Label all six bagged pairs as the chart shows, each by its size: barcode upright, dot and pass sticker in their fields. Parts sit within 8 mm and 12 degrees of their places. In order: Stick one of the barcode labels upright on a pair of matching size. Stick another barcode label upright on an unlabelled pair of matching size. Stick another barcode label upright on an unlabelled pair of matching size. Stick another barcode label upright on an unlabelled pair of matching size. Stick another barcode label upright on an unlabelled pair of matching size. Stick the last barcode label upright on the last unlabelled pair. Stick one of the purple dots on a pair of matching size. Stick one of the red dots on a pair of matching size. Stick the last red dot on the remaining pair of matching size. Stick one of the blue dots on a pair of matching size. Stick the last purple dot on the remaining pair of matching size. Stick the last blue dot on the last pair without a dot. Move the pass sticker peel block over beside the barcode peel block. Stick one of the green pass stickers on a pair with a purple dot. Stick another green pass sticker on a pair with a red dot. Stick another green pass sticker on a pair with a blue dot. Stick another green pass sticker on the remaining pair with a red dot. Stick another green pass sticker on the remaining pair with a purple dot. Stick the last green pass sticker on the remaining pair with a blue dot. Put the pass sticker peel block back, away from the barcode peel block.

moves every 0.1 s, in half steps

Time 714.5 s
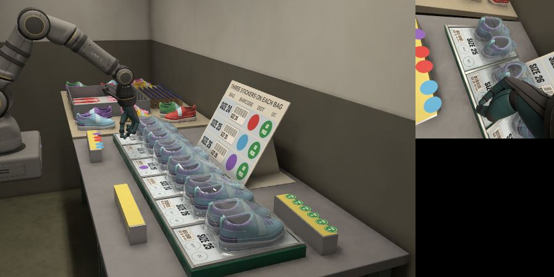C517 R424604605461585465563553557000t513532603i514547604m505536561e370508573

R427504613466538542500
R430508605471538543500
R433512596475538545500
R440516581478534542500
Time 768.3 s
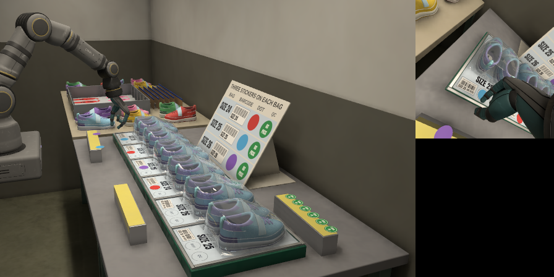C517 R408605644451587492586550508005t512528605i513554606m505537562e363512592

R448508519490472589500t501500500i500497500m499500500
R458520513488474577500t501505499i501493499m500500499
R471528507488480561500t501511496i502487496m500500498
R482526501487484547500t500496501i500500501m500500501
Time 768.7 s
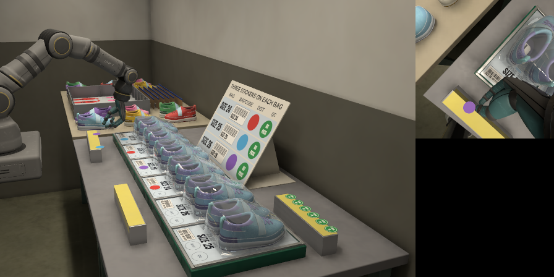C517 R399606646419554477552584515000t513535603i514545604m505537561e377526598

R492518499493490530500i499505502
hold
R500502498
hold
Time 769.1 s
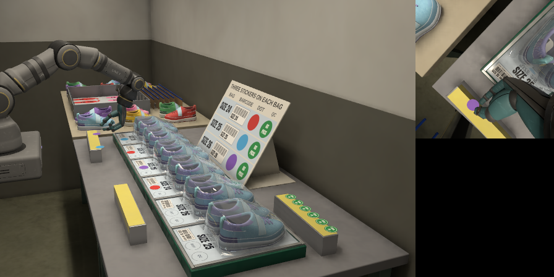C517 R398608646414542471540591514003t513528605i513550606m505537563e380534600

hold
R500512498500502498500
R497526496
R493534495
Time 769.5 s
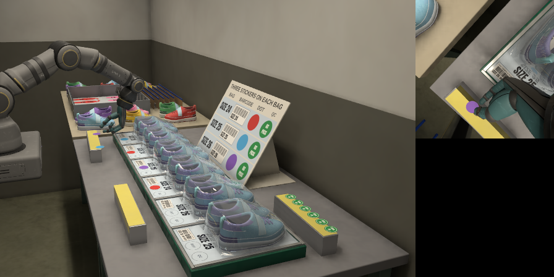C517 R398611646414543472541590513003t513528605i513550606m505537563e381534600

R487532494
R483522493
R483510493
R485502494
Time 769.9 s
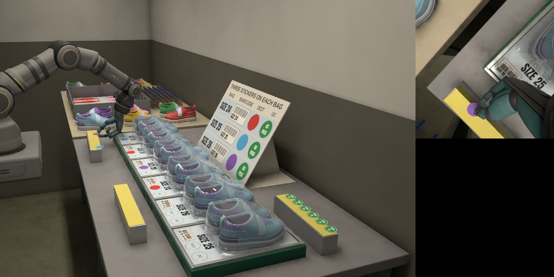C517 R395615645414543472541590513003t513528605i513550606m505537563e380534600

R487498494
R491494495
R495488497
R500480498
